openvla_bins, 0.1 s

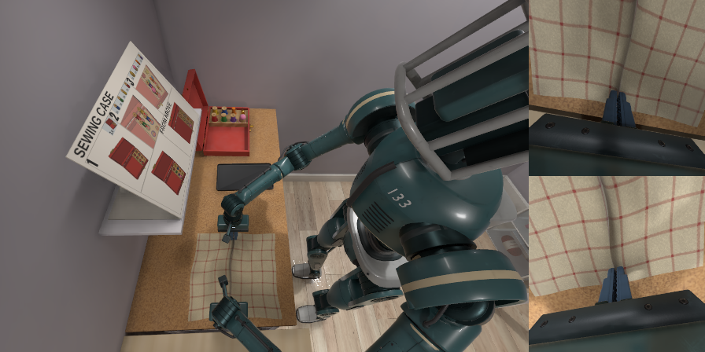R -121 239 968, -7 68 73, -100 -1 -9, 3. L -113 451 819, -7 47 88, 100 1 8, 3. Base. Camera 949, 7 -58 -81

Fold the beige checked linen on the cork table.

125 124 121 128 123 131 15 125 123 122 128 123 131 15 128 128 128
